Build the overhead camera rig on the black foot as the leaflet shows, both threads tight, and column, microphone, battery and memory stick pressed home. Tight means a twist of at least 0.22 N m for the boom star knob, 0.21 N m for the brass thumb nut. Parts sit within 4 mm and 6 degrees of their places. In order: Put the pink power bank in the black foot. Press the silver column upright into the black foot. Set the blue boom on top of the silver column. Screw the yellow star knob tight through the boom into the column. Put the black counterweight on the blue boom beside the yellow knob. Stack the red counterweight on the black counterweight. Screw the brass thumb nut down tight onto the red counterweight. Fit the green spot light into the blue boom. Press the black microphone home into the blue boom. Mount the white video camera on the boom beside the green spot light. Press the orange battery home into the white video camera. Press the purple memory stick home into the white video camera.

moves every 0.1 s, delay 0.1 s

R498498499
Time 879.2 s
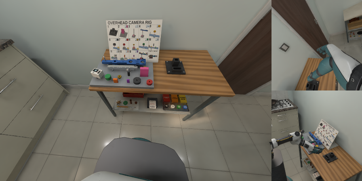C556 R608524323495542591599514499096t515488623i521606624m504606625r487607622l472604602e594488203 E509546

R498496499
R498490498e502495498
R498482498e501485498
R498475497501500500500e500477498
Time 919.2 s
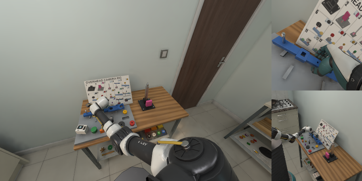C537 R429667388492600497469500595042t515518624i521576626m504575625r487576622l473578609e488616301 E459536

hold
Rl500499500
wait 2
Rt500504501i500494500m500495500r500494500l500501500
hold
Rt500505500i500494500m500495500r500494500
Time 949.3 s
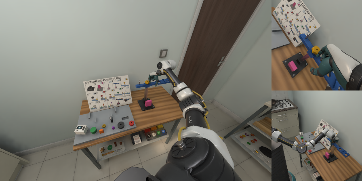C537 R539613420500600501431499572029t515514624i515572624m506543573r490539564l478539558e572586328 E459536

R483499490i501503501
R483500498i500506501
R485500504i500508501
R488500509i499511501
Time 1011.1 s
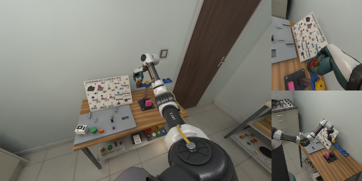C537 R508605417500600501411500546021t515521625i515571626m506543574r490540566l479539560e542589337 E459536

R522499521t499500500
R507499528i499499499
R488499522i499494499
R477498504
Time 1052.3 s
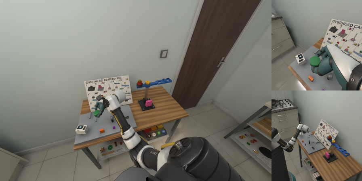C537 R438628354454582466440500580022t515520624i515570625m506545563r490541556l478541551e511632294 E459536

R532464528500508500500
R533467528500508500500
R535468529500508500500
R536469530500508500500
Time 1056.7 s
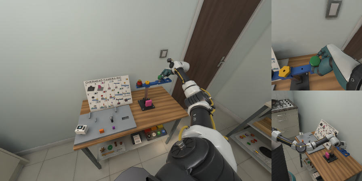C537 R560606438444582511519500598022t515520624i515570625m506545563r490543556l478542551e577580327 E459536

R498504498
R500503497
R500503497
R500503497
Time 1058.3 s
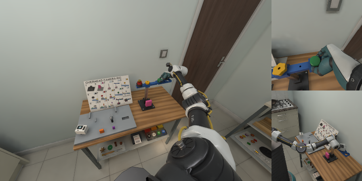C537 R560614438444582510519500598022t515520624i515570625m506545563r490543556l478542551e575583328 E459536

R499498498
hold
hold
hold
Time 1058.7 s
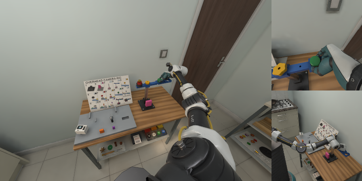C537 R560614438444582510519501598022t515520624i515570625m506545563r490543556l478542551e575583328 E459536

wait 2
Rt501512498i502488498
R499498497t500501500i500499500
Rt500498500i500502500
R499496497t500496500i500504500
R499491497t500492500i500509500m500499503r500499502l500499501
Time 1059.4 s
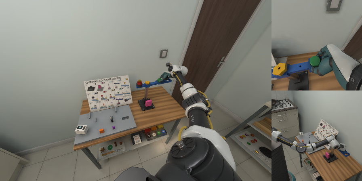C537 R560614438444582510519501598025t515518624i515572626m506545563r490543556l478542551e575583328 E459536

R499485497m500500506r500497503l501498505
R499482497t500497500m500500506r500498506l500499504
R499483497i500501500m500500506r500499504l500499503
R500489497t500501500m500499505l501499504
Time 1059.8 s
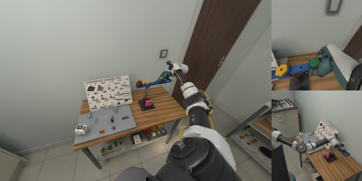C537 R560609438444582510519501598036t515512624i515581626m506544568r490540559l478540554e576581328 E459536

Rr500500502l501499504
R499498497m500500502r500500502
Rr500500502
R499496497t500505500i500495500r500500503l500500501
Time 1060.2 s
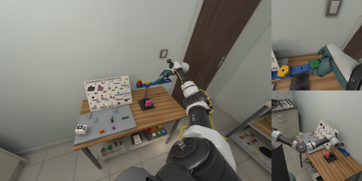C537 R560607438444582510519501598035t515512624i515581626m506543573r490540563l479539558e576580328 E459536

R497491497500499500500
R493485496501498499500t500505500i500495500
R486483494502496498500t500506499i501493499
R479484492503495497500t501521496i502478495m500500498r500500498l500501498
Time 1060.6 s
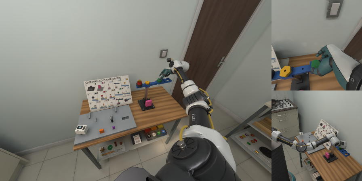C537 R559604438444582509517500599028t515517624i515576626m506544574r490540566l478539559e576580328 E459536

R469485489504493496500t500500501i500501500m500500501r500500501l501500500
R460486484505492495500t500494501m500500501r500500501
R453489480506491495500l500500501
R449492476506490494500
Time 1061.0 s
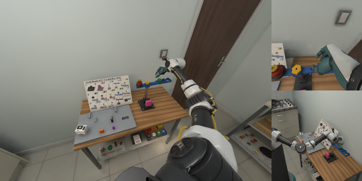C537 R547599434448585509508494600020t515523624i515571625m506544574r490540566l479539559e580579326 E459536

R448496474506489494500
R448498472505489494500
R449501471504489493500
R450503470503490492500
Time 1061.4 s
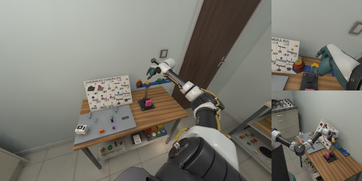C537 R526597424455589509492486599025t515519624i515575625m506544574r490540566l478539559e583579323 E459536

R451505470502490492500
R451507469502490492500
R452509468502490492500
R454511467502490492500
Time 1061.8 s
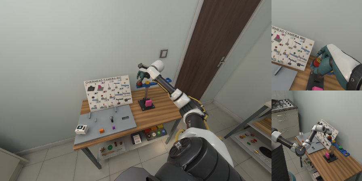C537 R506600411465593507476484596025t515519624i515575625m506544574r490540566l478539559e572595325 E459536

R455513465502490493500
R457514465502490493500
R457517464503490492500
R459519465503490492500
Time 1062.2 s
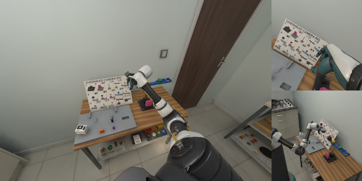C537 R487606397474596506460484590025t515519624i515575625m506544574r490540566l478539559e552611322 E459536

R460522464503490492500
R462524464502490492500
R465528465500490493500
R467531467499489493500
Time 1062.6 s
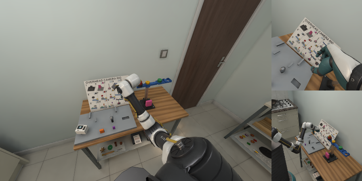C537 R471616383485599507446486583025t515519624i515575625m506544574r490540566l478539559e527625311 E459536

R469536469499489492500
R473539472499489493500
R479540477499490494500
R485538482499492495500
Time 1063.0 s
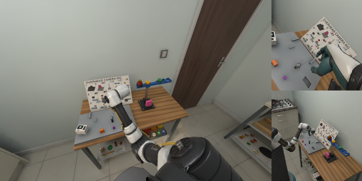C537 R459631370494600504433493573025t515519624i515575625m506544574r490540566l478539559e511631296 E459536

R491533489498494496500
R495527494498496498500
R498521497
R499516498499500500500
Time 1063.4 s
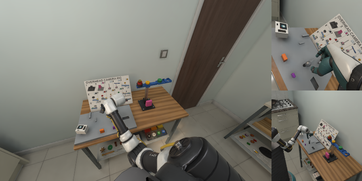C537 R455646365500600501426499567025t515519624i515575625m506544574r490540566l478539559e509634289 E459536

R500508498499500500500
hold
hold
hold
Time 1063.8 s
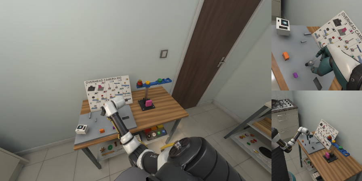C537 R454651365500600500425500566025t515519624i515575625m506544574r490540566l478539559e510634288 E459536

hold
hold
R500498501
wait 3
R501506498
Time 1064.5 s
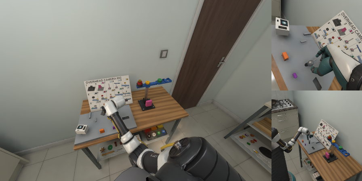C537 R454651365500600500425500567025t515519624i515575625m506544574r490540566l478539559e510634288 E459536

R501514497
R501517497
R500513499
R500512499
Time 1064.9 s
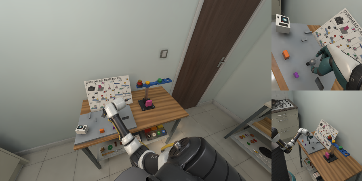C537 R455656365500600500425500567025t515519624i515575625m506544574r490540566l478539559e512635286 E459536

R500510499
hold
R500500498
hold
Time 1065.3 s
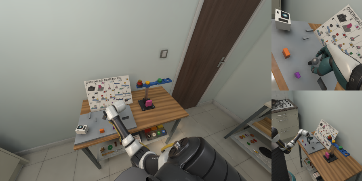C537 R455661365500600500425500567025t515519624i515575625m506544574r490540566l478539559e513636285 E459536

hold
Rt500506500i500495500
hold
Ri500495500
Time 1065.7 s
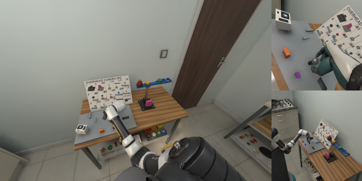C537 R455661365500600500425500567021t515522624i515572625m506544574r490540566l478539559e513636285 E459536

Rt500504500i500495500
Rt500504500i500495500
Ri500495500
Rt500504500i500495500
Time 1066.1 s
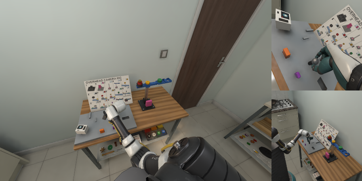C537 R455661365500600500425500567013t515527624i515567626m506544574r490540566l478539559e513636285 E459536

Rt500505499i500494499
Rt501517495i502483494m500500497r500500497l501500498
Rt503528489i505473488
R500497499t503531487i506470486m500500497r500500497l501500497
R500493499t503532487i506470487m500500497r500500497
R500487499501500500500m500500497r500500497l501500498
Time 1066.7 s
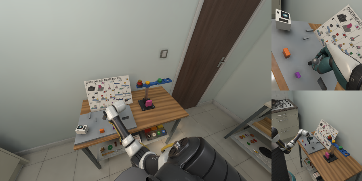C537 R455661365500600500425500567009t516529624i515564625m506544571r490540563l479539557e513636285 E459536

R500481499502500500500m500500497r500500497l500500498
R500476500504500501500t503531487i506470486m500500497r500500497l500500498
R502469502507501502500
R505462506511503503500m500500497r500501497l500501498
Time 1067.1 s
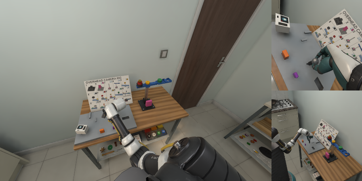C537 R455654365500600503425498567009t515530624i515564625m506544567r490540560l479539554e511635286 E459536

R509457512513504503500
R513455518514505504500m500500497l500501498
R517456524515505504500m500501498r499501499l500501499
R520458527515505505500
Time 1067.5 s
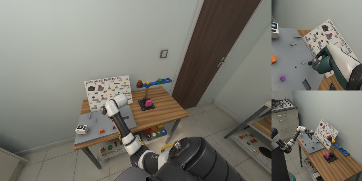C537 R458637371495598521430482569009t515530624i515564625m507544564r491541557l479540552e512635288 E459536

R522460530513505505500
R523463531511505504500r500502499l500501499
R524464533507505503500
R526466533502505503500
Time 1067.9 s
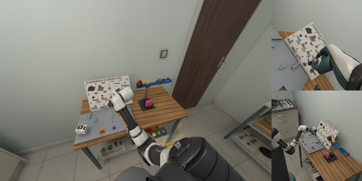C537 R467621385491592539436465569010t515530624i515564625m507545563r490542556l478541551e522633298 E459536

R528467534500505503500
R529469534500505502500
R531469534500505502500
R532470534500505502500
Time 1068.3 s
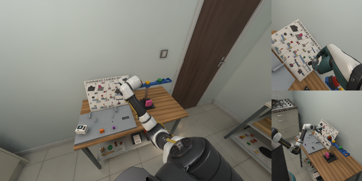C537 R479608400491591541443461572010t515530624i515564625m507545563r490543556l478542551e534623314 E459536

R533473533500505502500
R536474533500505502500
R538476531500505503500
R539477529500505502500
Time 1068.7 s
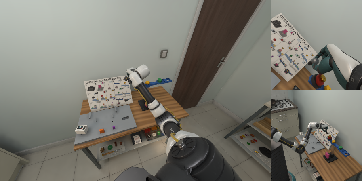C537 R493597415491591541449460577010t515530624i515564625m507545563r490543556l478542551e546611325 E459536

R542479528497505501500
R544481527494505501500
R546484524491505500500
R548487521488506499500
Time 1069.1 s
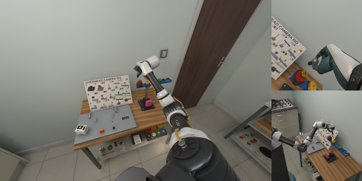C537 R510589427491593537456463582010t515530624i515564625m507545563r490543556l478542551e555598331 E459536

R551492515486506498500
R551498509486505497500
R547506501486505497500
R539512496487504497500
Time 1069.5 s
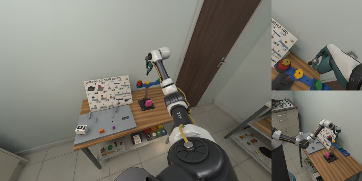C537 R532586434496598519462481591010t515530624i515564625m507545563r490543556l478542551e554586336 E459536

R527515493490503497500
R516516493492503498500
R507515495495502499500
R502513497497501499500
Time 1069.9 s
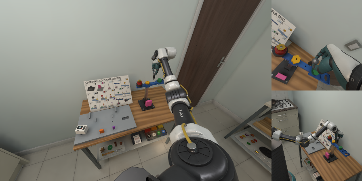C537 R544593432499600503467497594010t515530624i515564625m507545563r490543556l478542551e554582337 E459536

R500507498
R500502497
hold
hold
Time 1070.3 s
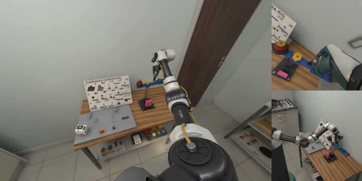C537 R545597432500600500467500595010t515530624i515564625m507545563r490543556l478542551e555583337 E459536

hold
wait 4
R499498498
R499501498500500501500
R499503499
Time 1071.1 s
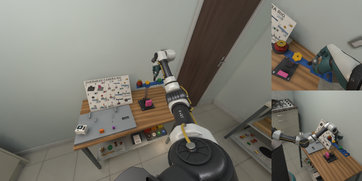C537 R545597432500600500467500595010t515530624i515564625m507545563r490543556l478542551e555583337 E459536

R500503499
R500503499
R500503498
R500503497
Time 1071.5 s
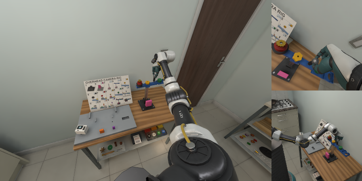C537 R545600432499600500467500595010t515530624i515564625m507545563r490543556l478542551e555583337 E459536

R500503497
R500503498
R500502498
R499503498
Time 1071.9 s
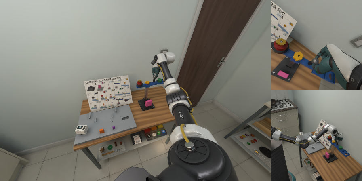C537 R545602432499600500467500595010t515530624i515564625m507545563r490543556l478542551e556584336 E459536

R500503498
R500503498
R500503497
R500504497
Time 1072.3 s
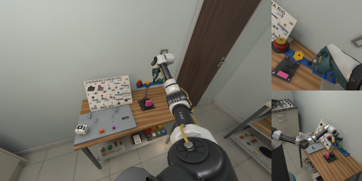C537 R545603433499600500467500595010t515530624i515564625m507545563r490543556l478542551e556585336 E459536

R500498499500500500500
R500498499
hold
hold
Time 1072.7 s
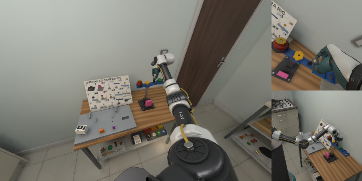C537 R545603433499600500467499595010t515530624i515564625m507545563r490543556l478542551e556585336 E459536

hold
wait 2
R499501498
R499503498
R500505498
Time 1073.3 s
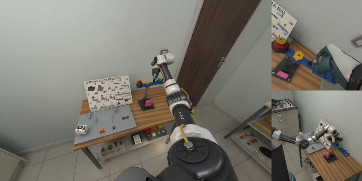C537 R545604433499600500467499595010t515530624i515564625m507545563r490543556l478542551e557585336 E459536

R500507498
R499509498
R499511499
R499514499
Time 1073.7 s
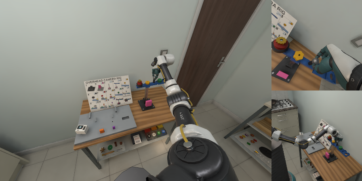C537 R545604433499600501467498595009t515530624i515564625m507545563r490543556l478542551e557586336 E459536

R499516499498500500500
R499518499
R499518499
R499520499
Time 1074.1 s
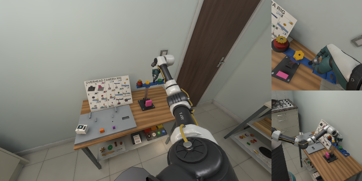C537 R546605434499600502468498595009t515530624i515565625m507545563r490543556l478542551e558586337 E459536

R499500502500500500500
R498500501498500500500
hold
hold
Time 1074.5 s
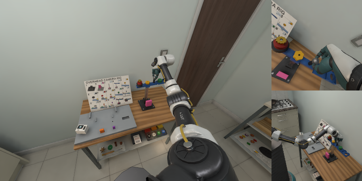C537 R545604433499600501468498595010t516529624i515564625m507545563r490543556l478542551e557586336 E459536

hold
hold
R499498499
hold
hold
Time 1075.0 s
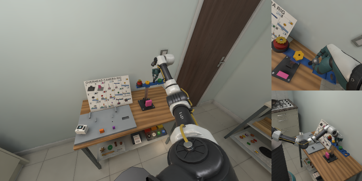C537 R545604433499600500468499595010t515530624i515564625m507545563r490543556l478542551e557586336 E459536

hold
hold
R499498498
hold
hold
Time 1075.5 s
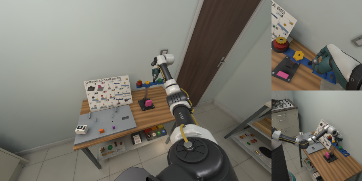C537 R545604433499600500468499595010t515530624i515564625m507545563r490543556l478542551e557586336 E459536

hold
Rt502521493i503480493
R499500498t501505499i501495499
R499501498t500498500i500501500
R499502498499500500500t500497500i500503500
Rt500493500i500506500m500500501r500499501l500500501
